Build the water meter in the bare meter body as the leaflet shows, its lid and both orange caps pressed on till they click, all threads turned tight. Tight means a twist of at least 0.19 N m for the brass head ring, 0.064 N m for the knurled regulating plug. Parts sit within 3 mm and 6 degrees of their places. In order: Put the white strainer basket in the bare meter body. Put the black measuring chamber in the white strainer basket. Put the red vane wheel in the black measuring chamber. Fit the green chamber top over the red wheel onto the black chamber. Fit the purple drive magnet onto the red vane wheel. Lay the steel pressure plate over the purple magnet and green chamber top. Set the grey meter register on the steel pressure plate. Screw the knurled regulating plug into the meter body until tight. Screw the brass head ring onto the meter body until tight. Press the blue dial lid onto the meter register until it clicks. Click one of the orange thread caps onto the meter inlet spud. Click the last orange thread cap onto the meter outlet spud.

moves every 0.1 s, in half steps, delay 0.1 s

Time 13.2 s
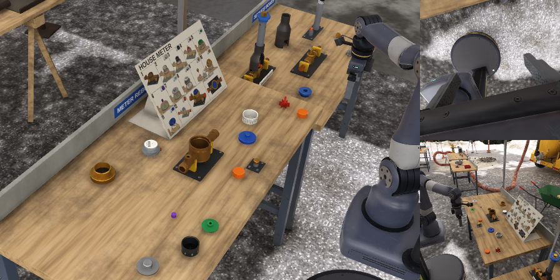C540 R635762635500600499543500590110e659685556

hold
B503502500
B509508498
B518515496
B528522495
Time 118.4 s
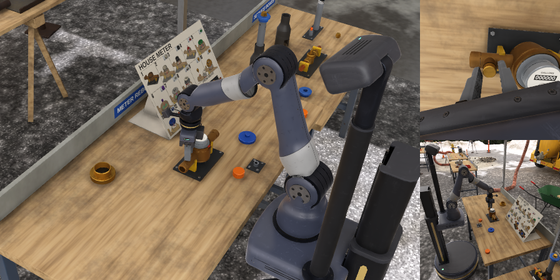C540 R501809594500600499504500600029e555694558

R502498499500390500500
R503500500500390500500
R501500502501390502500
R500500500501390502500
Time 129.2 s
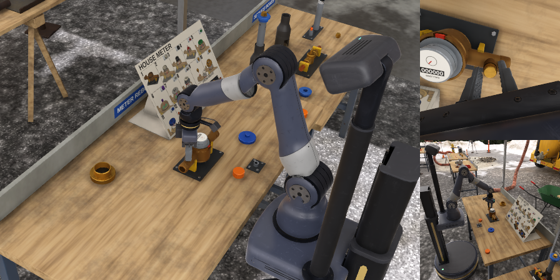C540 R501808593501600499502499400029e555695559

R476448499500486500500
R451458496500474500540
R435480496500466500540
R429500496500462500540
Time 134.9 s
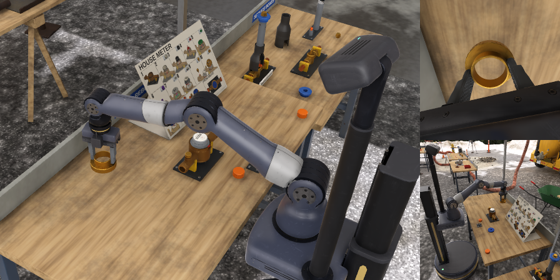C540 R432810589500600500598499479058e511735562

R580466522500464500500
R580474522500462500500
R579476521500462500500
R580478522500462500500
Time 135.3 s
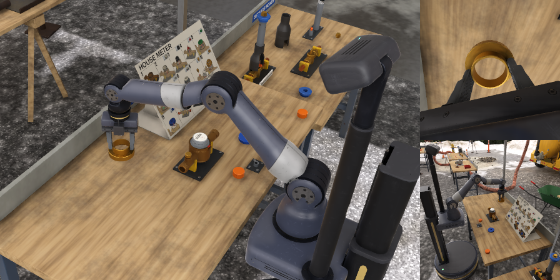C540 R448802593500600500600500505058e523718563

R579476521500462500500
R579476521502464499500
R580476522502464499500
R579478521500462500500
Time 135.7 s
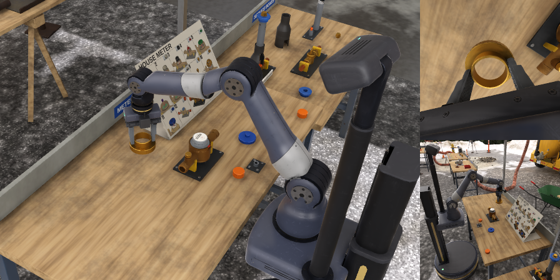C540 R465797598500600500594500533058e536707563

R579478521500462500500
R579480521500464500500
R577482522500464500500
R579484521500464497500
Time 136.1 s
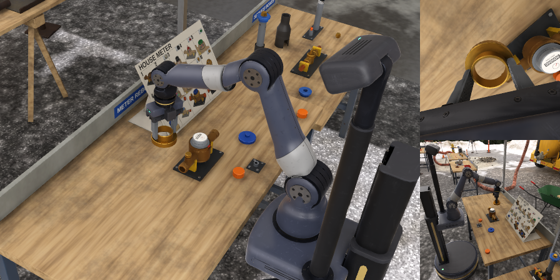C540 R482793602500600500581501559058e548699562

R580486519500462497500
R579488521500462500500
R577490522500464500500
R573494520500466500500
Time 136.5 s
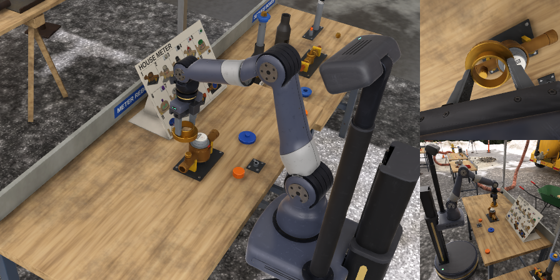C540 R499791607500600499561500579058e559694560

R551510512500476500500
R526524507502486499500
R511520504
hold
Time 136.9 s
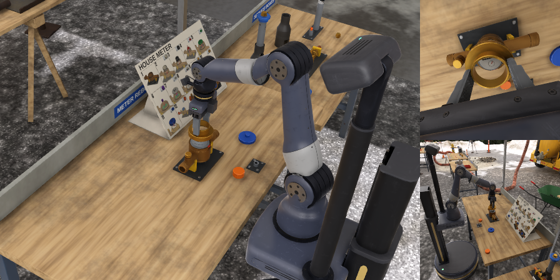C540 R511793610500600500545500589058e564692560

hold
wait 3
R499498498
hold
hold
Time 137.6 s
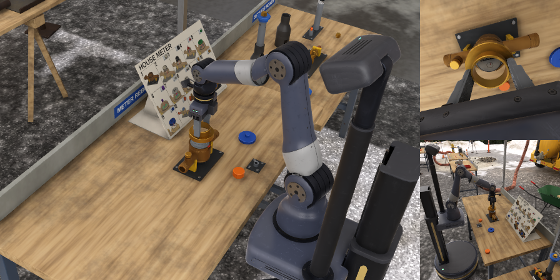C540 R511794610500600500545500589058e563692560

hold
R500510500
R500524500498500501500
R500524500
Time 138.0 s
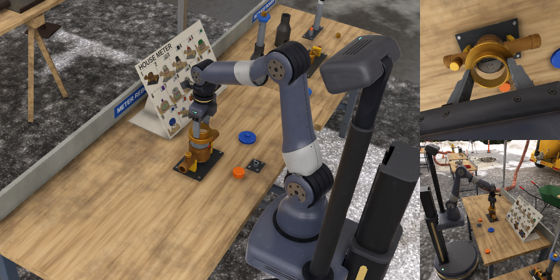C540 R510796610500600500545500590058e563692561

R501518502
R503518500
R502520499
R502518499
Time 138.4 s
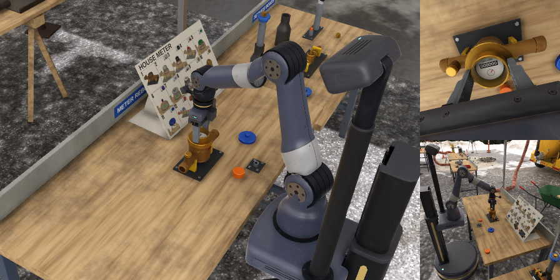C540 R510801610500600499545501589058e561693563

R500512500
R502506499
hold
hold
R503500500500522500500
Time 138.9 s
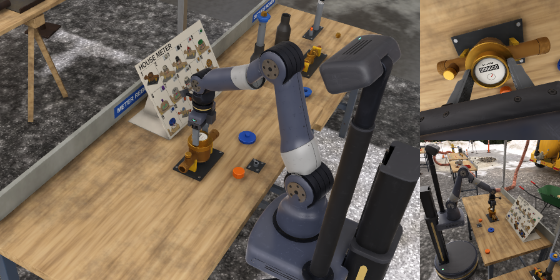C540 R510804610500600499545501590058e560694564

R503500500500548500500
R503500500500576500500
R502500499500596500500
R502500499500604500500
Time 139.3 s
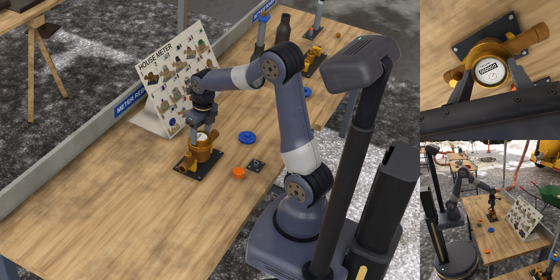C540 R510804610500600499572500569058e560694564

R502500499500604500500
R502500499500608500500
R503500500500606500500
R503500500500608500500
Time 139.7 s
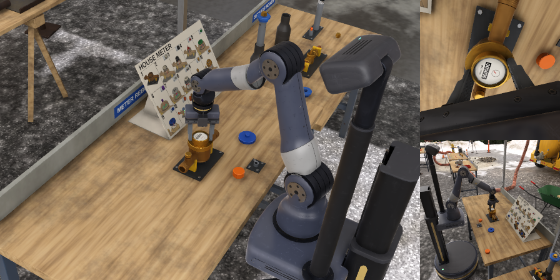C540 R510804610500600500600500497058e560694564

R502500499500606500500
R502500499500608500500
R502500499500606500500
R502500499500604500500
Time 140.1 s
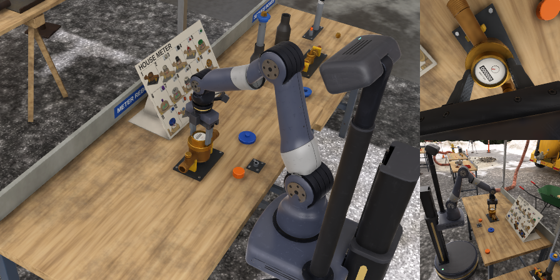C540 R510804610501600500566500425058e560694564

R503500500500608500500
R503498500500608500500
R503498500500604500500
R503498500500584500500
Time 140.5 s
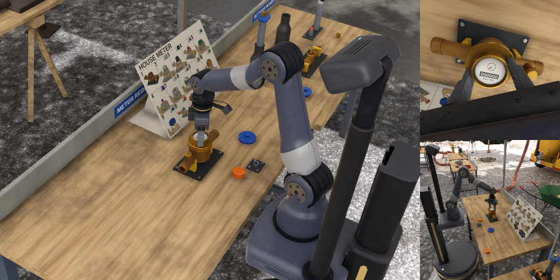C540 R510804610501600500492500400058e560694564

R503498500500558500500
R503498500501532502500
hold
R503498500500502500500
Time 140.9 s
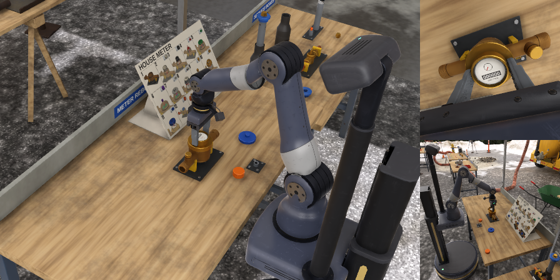C540 R510804610501600500447500415058e559694564

hold
hold
R503500500500498500510
hold
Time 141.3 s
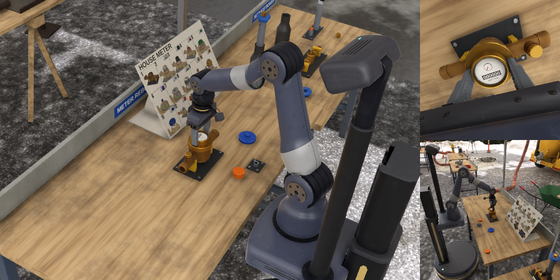C540 R510804610501600500446500416058e560694564

R500500500
hold
R500498500500496500500
R502498499500472500500
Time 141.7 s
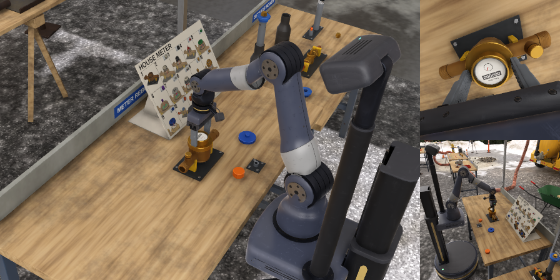C540 R510804611501600500447500415068e559694564

R502500499500444500500
R503500500500420500500
R501498502500402500500
R500498500500392500500
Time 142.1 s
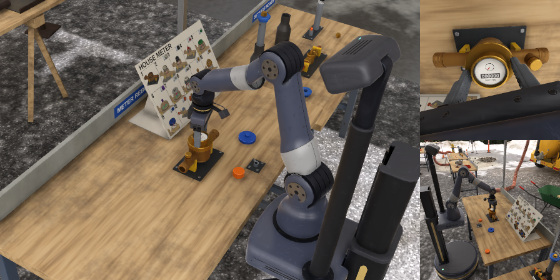C540 R511804610501600500482500402068e559694564

R502498499500390500500
R502500499500390500500
R500500500500390500500
R500498500500390500500
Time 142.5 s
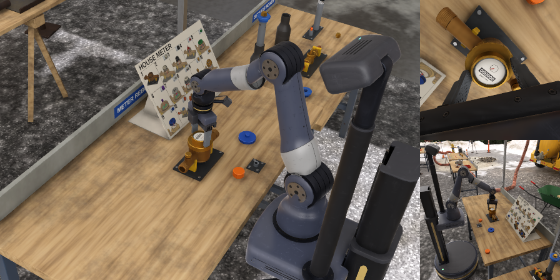C540 R510804610501600500560500420068e560694564

R503498500500392500500
R503498500500392500500
R500500500500392500500
R500500500500392500500
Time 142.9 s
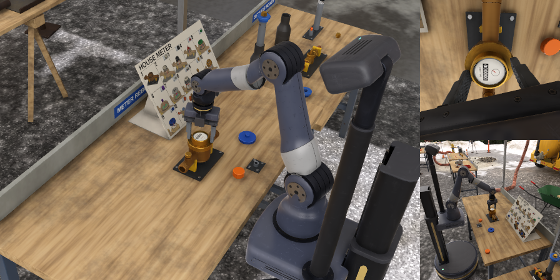C540 R511804610500600500600500491068e560694564

R502498499500392500500
R502498499500392500500
R502498499500392500500
R501500502500390500500
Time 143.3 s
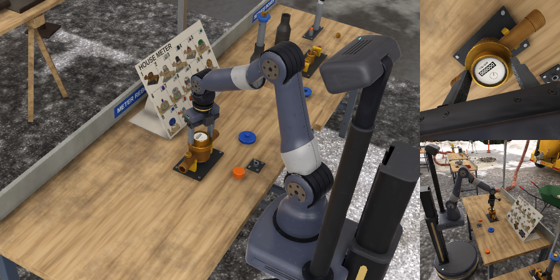C540 R510804610500600500574500567068e560694564

R501500502500390500500
R502500499500392500500
R502498499500390500500
R502498499500390500500
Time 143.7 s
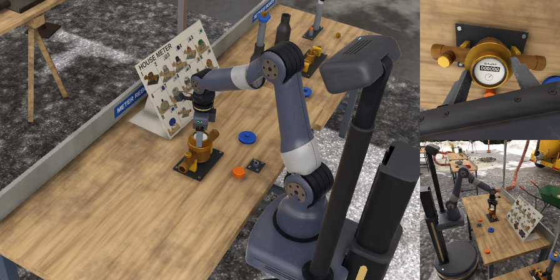C540 R510804611500600499500501600068e560694564

R502498499500390500500
R502500499502392499500
R503500500503392500500
R503498500500392500500
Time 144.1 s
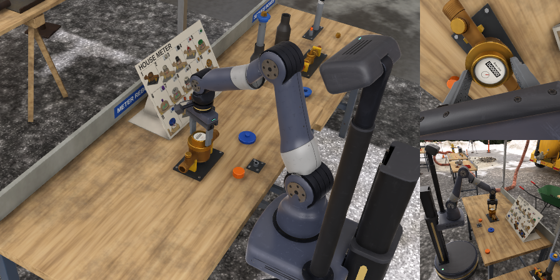C540 R510804610501600499426501568068e559694564

R501498502500390500500
R500500500500390500500
R502500499500392500500
R502498499500410500500
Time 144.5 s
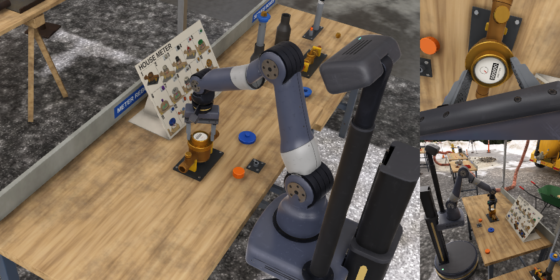C540 R510804611501600500400501491068e559694564

R502498499500430500500
R502498499500460500500
R501500502500486500500
R501500502
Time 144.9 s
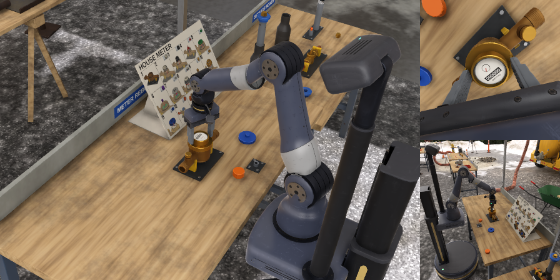C540 R510804610501600500418501443068e560694564

hold
R502498499500500500460
R502498499500500500460
R502498499500500500460
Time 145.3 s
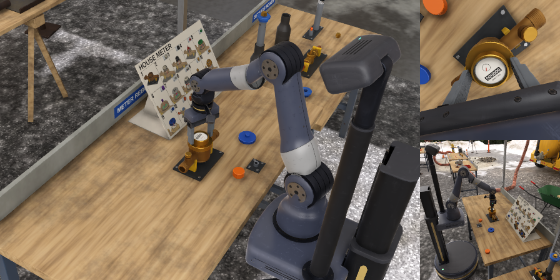C540 R510804611501600500419501442064e559694564

R503500500500500500490
R503500500500506500490
R503500500500528500490
R503500500500556500500
